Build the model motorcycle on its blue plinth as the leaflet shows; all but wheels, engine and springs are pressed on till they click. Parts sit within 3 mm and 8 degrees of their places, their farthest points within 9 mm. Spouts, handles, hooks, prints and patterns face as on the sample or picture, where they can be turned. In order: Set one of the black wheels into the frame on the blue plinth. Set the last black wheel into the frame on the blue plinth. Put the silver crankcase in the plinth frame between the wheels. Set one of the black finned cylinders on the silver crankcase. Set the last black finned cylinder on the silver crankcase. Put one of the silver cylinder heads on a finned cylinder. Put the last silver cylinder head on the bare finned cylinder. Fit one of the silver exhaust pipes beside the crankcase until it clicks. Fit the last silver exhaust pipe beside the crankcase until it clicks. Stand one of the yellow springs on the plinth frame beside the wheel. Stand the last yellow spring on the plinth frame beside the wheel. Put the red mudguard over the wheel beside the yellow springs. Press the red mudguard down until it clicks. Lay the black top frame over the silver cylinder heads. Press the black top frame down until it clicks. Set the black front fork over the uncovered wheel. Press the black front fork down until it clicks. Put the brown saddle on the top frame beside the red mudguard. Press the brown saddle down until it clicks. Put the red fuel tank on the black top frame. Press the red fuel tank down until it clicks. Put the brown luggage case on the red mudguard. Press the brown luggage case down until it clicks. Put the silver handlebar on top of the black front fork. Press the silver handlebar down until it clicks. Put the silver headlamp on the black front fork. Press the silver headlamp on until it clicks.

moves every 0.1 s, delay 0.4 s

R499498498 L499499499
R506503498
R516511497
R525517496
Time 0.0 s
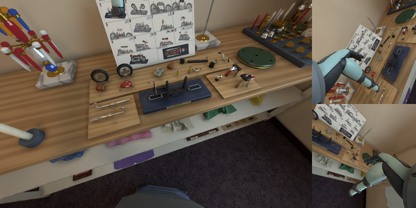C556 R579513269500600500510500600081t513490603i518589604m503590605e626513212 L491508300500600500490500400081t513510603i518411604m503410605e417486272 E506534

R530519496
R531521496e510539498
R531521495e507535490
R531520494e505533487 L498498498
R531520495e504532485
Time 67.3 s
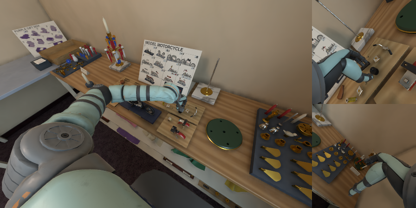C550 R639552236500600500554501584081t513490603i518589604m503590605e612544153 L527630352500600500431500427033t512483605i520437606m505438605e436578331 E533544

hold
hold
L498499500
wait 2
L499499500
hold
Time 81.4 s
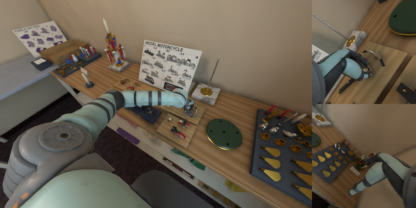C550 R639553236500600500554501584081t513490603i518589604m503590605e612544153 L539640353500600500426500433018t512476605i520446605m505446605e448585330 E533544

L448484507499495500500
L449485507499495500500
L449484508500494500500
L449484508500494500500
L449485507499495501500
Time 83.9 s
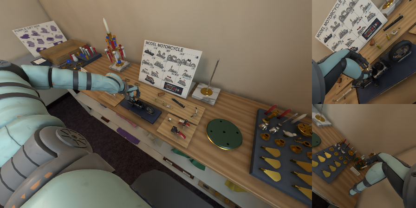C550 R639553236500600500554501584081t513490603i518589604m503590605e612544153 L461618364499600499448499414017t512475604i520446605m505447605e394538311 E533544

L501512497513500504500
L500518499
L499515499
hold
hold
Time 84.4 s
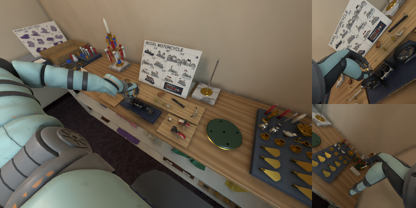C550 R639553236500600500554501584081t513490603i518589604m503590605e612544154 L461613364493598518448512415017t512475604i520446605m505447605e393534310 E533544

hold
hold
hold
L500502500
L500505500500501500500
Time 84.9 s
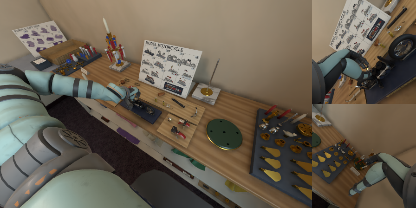C550 R639553236500600500554501584081t513490603i518589604m503590605e612544153 L461618364492597523448516416017t512475604i520446605m505447605e393541311 E533544

L499505500
L499504499
L499504498
L499504499500500500500
Lt504493499
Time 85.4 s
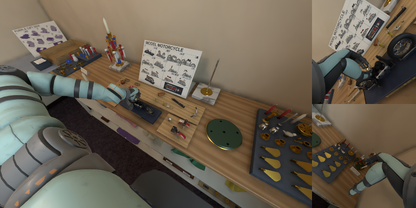C550 R639553236500600500554501584081t513490603i518589604m503590605e612544153 L461620364492597523447516416017t512475604i520446605m505447605e393542311 E533544

hold
L498502499
L498498499
L499494499
hold
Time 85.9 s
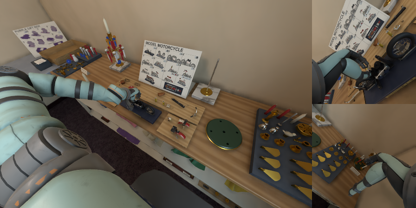C550 R640553236499600500554501584081t513490603i518589604m503590605e612544154 L462620364492597524447516417017t511475604i520445605m505446605e393543312 E533544

hold
Lt500491498i499507499
L499498499
L499498499501499501500
L501499499505496509500e505511508
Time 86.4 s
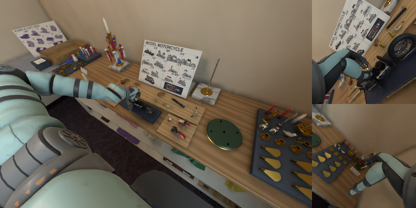C550 R639553236500600500554501584081t513490603i518589604m503590605e612544153 L461619364492597524447516417017t514476605i520445605m505447605e393542311 E533544

L503500498510493517500
L504500497512492520500
L503500497511492520500
L501499498507496513500
L500498498
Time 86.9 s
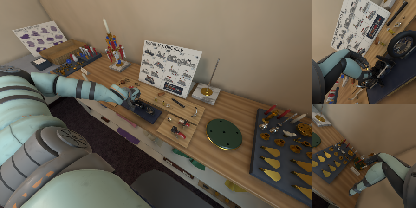C550 R640553236500600500554500584081t513490603i518589604m503590605e612544154 L461619364482594528449516415017t513476605i521446606m505447605e394544313 E533544

hold
hold
hold
hold
L499501500499502498500
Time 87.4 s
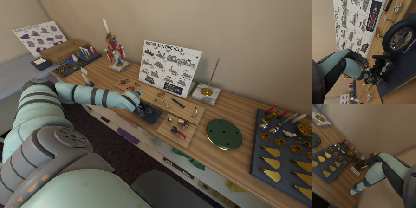C550 R639553236500600500554501584081t513490603i518589604m503590605e612544153 L462619363459583537453515413017t513476605i521446606m505447605e399558318 E533544

L499503501498503496500
L499503500498503496500
L499503499
L499502499500500500500
hold
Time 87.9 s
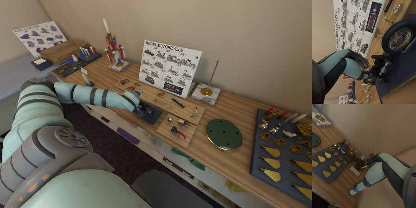C550 R639553236500600500554501584081t513490603i518589604m503590605e612544153 L462620363461584537451515414017t513476605i521446606m505447605e399557317 E533544

hold
hold
hold
hold
Lt501496499i499503499m500501500
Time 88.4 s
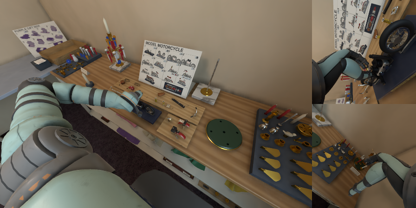C550 R639553236500600500554501584081t513490603i518589604m503590605e612544153 L462622363463586537450515415017t513476605i521446606m505447605e398557317 E533544

Lt500501500i500501500m500501500
Li500499500m500499500
Lt500501500i500498500m500498500
Lt500502500i500498500m500497500
Lt500503500i500497500m500496500
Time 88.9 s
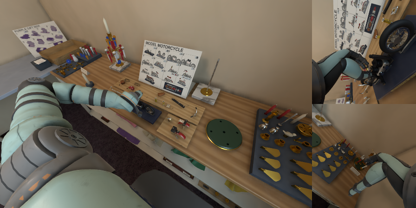C550 R639553236500600500554501584081t513490603i518589604m503590605e612544153 L462621363464586537450515415017t513476605i520445606m505447605e398557317 E533544

Lt500504500i500496500m500496500
Li500497499
Lt500501499i499499499
hold
hold
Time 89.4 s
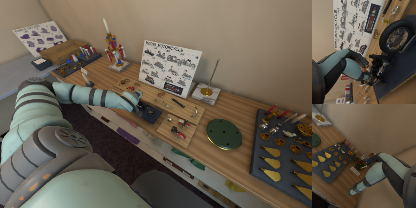C550 R639553236500600500554501584081t513490603i518589604m503590605e612544153 L462621363464586537450515415024t512479605i521442606m505443605e398557317 E533544

hold
L500495500
L500488500
L499486499
L499492499
hold
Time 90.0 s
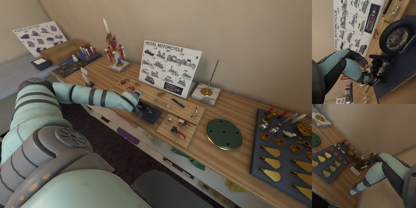C550 R639553236500600500554501584081t513490603i518589604m503590605e612544153 L462621363463586537450515415027t512481604i520441605m505441605e398557317 E533544

hold
L506489500499500498500t500502500i500498500m500497500
L516481500496500496500
L530490500493499493500
L544503501490498490500
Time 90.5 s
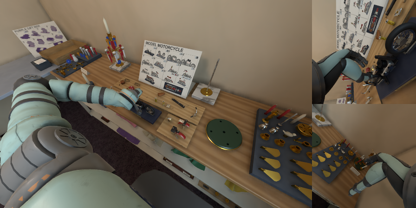C550 R639553236500600500554501584081t513490603i518589604m503590605e612544153 L462618364464586537450515415027t512481604i520441605m505441605e398554317 E533544

L550510501488498488500
L551511501488499487500
L550511501489499487500
L549512500489498487500
L543516500490498488500
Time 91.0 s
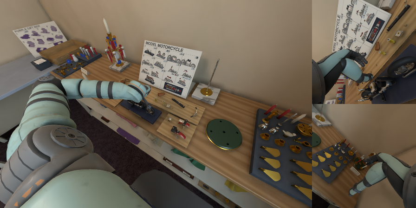C550 R639553236500600500554501584081t513490603i518589604m503590605e612544154 L478615364474593524454510412031t512483604i520439605m505438605e404559322 E533544

L536521501491499489500
L522524501495500493500e517516500
L509524500
L502514499
L499504499
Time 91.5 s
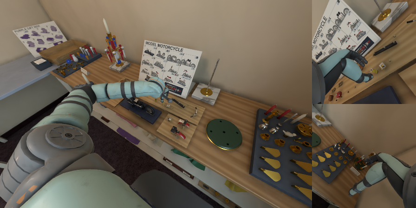C550 R639553236500600500554501584081t513490603i518589604m503590605e612544153 L505624364496600503458501409031t512483604i520439605m505438605e422575328 E533544

hold
hold
L499508500
L499517500500501500500
L499516499
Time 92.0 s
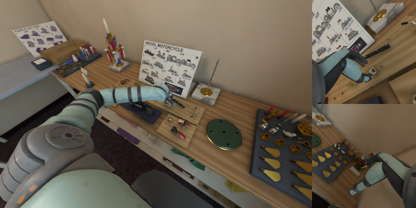C550 R639553236500600500554501584081t513490603i518589604m503590605e612544153 L510633364500600500458500409031t512483604i520439605m505438605e427581328 E533544

L499511499
L499506499
hold
hold
Lt500495500i500504500m500504500
